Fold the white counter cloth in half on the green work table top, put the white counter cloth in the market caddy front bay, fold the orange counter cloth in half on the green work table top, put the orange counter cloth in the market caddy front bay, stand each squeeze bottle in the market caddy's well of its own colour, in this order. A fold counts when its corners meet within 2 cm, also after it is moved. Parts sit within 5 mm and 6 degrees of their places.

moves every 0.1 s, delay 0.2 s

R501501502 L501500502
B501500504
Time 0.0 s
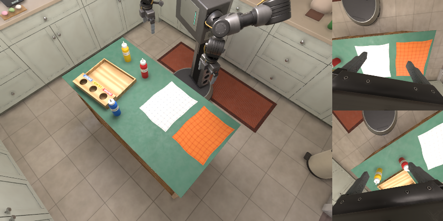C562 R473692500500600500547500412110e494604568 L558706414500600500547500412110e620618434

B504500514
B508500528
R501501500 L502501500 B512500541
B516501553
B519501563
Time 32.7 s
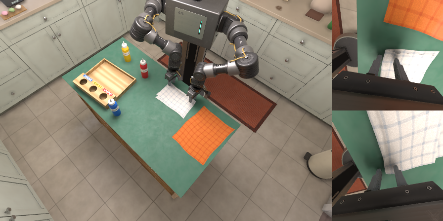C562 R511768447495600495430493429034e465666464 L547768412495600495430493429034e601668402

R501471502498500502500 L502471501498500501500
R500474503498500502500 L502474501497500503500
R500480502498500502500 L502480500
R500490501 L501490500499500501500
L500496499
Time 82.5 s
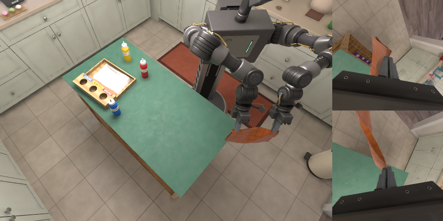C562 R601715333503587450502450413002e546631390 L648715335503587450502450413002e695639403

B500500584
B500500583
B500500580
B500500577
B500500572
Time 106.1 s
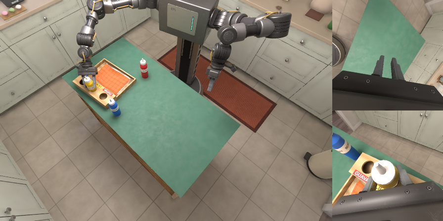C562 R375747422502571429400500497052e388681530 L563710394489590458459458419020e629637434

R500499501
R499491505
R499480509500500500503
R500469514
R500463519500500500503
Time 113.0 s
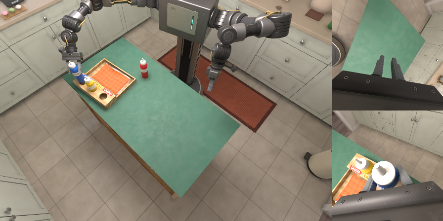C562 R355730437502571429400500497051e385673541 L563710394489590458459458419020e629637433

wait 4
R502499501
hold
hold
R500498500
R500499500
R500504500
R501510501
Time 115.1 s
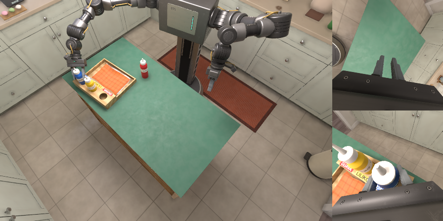C562 R355746436502571429400500497051e385682540 L562710394489590458459458419020e629637433

hold
hold
R500499500500500500517
hold
hold
hold
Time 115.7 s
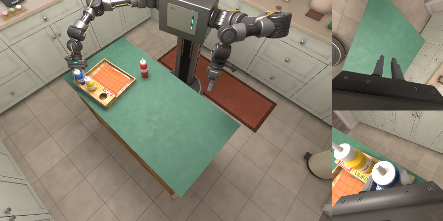C562 R355747436502571429400500497068e385682540 L563710394489590458459458419020e629637433

R500499501
R500490505
R500478510500500500504
R500465517
R501457522500499500505
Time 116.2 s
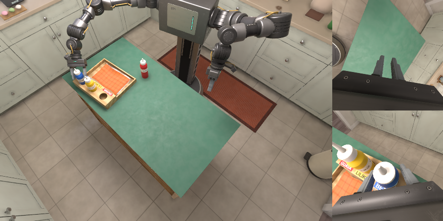C562 R355743438502571429400500497071e384680543 L563710394489590459459458419020e629637433

R505452525500496500500
R513452525500491500503
R534464520500484500500
R555480514500478500500e501486517
R566491511501478500500
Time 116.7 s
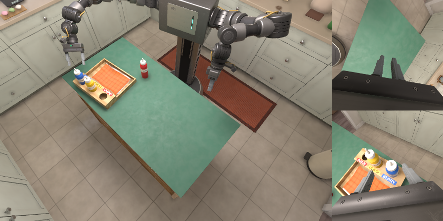C562 R362720450510570430401499485079e383669556 L563710394489590458459458419020e629637433

R567496511501482500503
R567498512500484499500
R567499513500485499500
R566500512500485499500
R567500511500486500500
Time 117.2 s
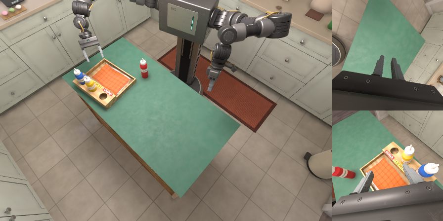C562 R396717456531571437411499455082e383667564 L563710394489590458459458419020e629637433

R567502511501486500500
R567503512501485499503e501495491
R567504512500484499500e501494488
R566505513500484499500
R564508513500482499500
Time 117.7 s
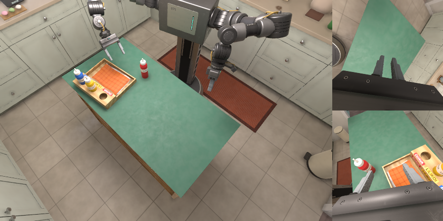C562 R434719463548571448427499431085e383666561 L563710394489590458459458419020e629636433

R558509512500481499500
R544510510501481500500
R528509507501484500500
R514506503500490499500
hold
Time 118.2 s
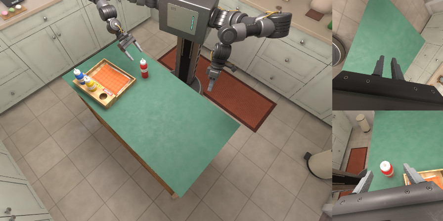C562 R457723468561571465451500413085e384666550 L563710394489590459459458419020e629637433

hold
hold
hold
hold
R500501500
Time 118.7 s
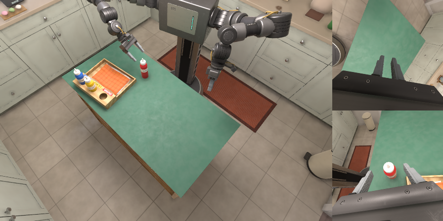C562 R457723469562571466452500412085e385666549 L563710394489590458459458419020e629637433

R499501500
hold
hold
hold
R505512497
R510525495500500501495
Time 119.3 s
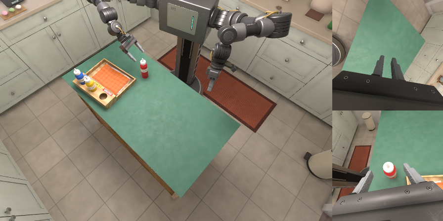C562 R457724468562571466452500412085e384666549 L563710394489590458459458419020e629637433

R513537492e503514478
R515541491500499500490e504517476
R514538492
R512532494500500500495
R509525496
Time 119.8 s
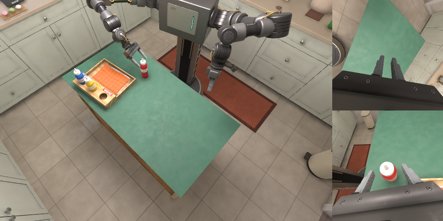C562 R463741465562571467453500412075e386674538 L563710394489590459459458419020e629637434

R506519497500501500476
R503510498
R501503499500500500500
hold
hold
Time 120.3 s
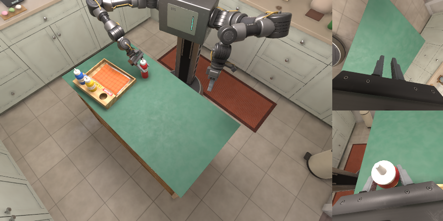C562 R466749463562571467453500412050e387679534 L563710394489590458459458419020e629637434

hold
R500490499
R500478498500501500500
R495464493499505500500
R487458488499512500500e499474512
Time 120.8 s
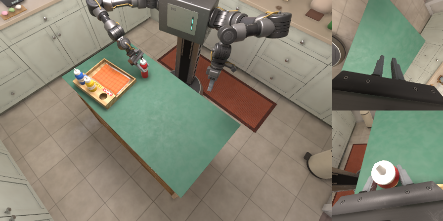C562 R466744463562571466452500412050e387677534 L563710394489590459459458419020e629637434

R473465478500523500500
R461478468500532500500
R454488463500536500500
R452490462499538500500
R452491462499538500500e506489488
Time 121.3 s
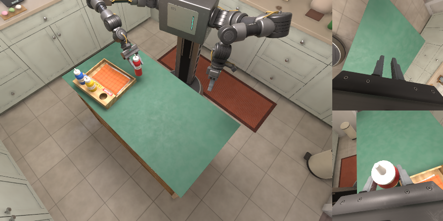C562 R448731448538571441416500446050e386669539 L563710394489590458459458419020e629637433

R453492464500538500500e510486479
R452494465500539500500e513485473
R452496466500539501500
R451498467500539501500
R451499468500538501500
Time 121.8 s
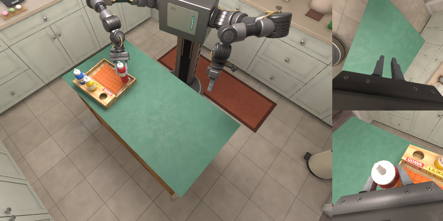C562 R423728429491571430401500513050e392663528 L563710394489590458459458419020e629637433

R452500469500538501500
R453502470500539501500
R457503473500536501500
R461504476500533501500
R471504482500526500500
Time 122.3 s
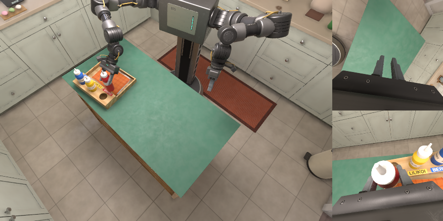C562 R401729415453571448426500567050e408662504 L563710394489590458459458419020e629637433

R480503488499519500500
R489501495500510501500
R495499498500503501500
R499499500
hold
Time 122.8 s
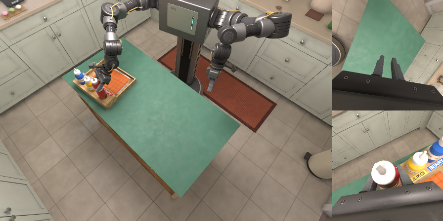C562 R391730409440571463448500585050e420666492 L563710394489590458459458419020e629637433

hold
hold
R501505501
R500510502
R500513502
R500512501500501499500
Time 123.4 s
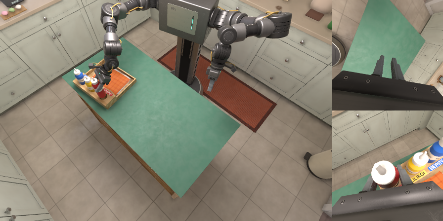C562 R391733409440571463447500585050e419668492 L563710394489590458459458419020e629637433

R501515500e503506496
R501518500501500500500
R501520501
R500521501
R500517501
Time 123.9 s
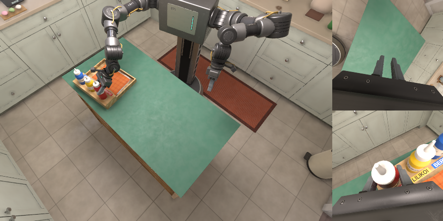C562 R391742409440571464448499585050e420672490 L563710394489590459459458419020e629637433

R500512501
hold
R501500501
hold
hold
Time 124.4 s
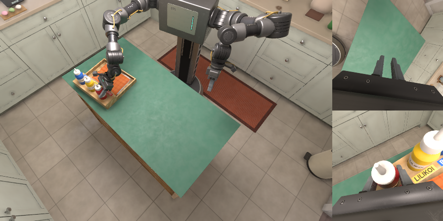C562 R391747409440571464448499585050e420676490 L563710394489590458459458419020e629637433

R500501500500500500518
hold
hold
hold
R501498500
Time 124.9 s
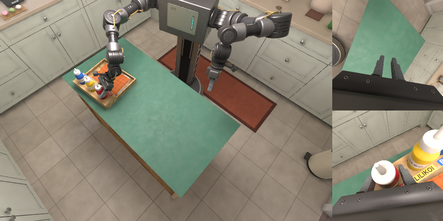C562 R391747409440571464448499585068e420676490 L563710394489590458459458419020e629637433

R504489503
R508478505500500500503
R513465508
R518457511500500499504e500468507
R525452514e507455507
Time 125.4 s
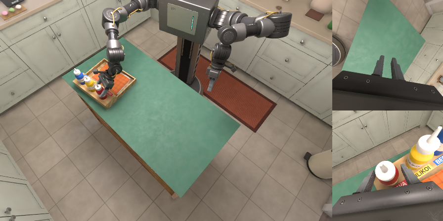C562 R395737412440571463448500585075e419670491 L563710394489590458459458419020e629637433

R530451517500500500504e516444507
R537453522e525437508
R542459526501500500504e529441510
R542466527e532448511
R540469526e535451512
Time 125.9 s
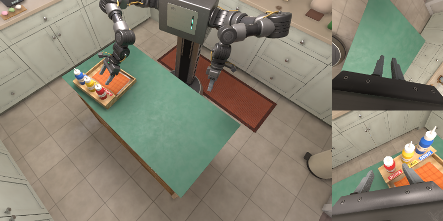C562 R413714422440571463447500585083e428643496 L563710394489590459459458419020e629637433

R531477520500501500500e528465509
R522484514
R511493507
hold
hold
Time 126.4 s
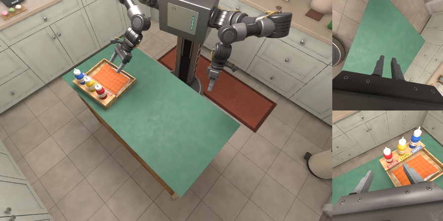C562 R425705430440571463448500585083e439627500 L563710394489590458459458419020e629637433

hold
hold
hold
hold
hold
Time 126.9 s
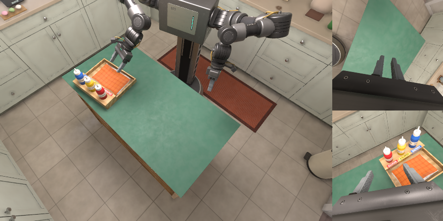C562 R425705430440571463448500585083e439627500 L563710394489590458459458419020e629637433

hold
hold
hold
hold
hold
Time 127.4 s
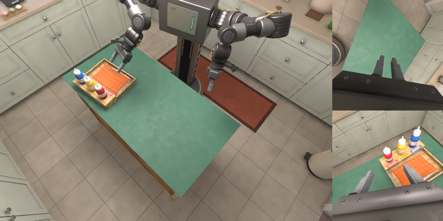C562 R425705430440571463448500585083e439627500 L563710394489590458459458419020e629637433

hold
hold
hold
hold
hold
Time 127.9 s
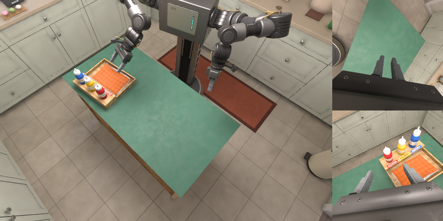C562 R425705430440571463448500585083e439627500 L563710394489590458459458419020e629637433

done
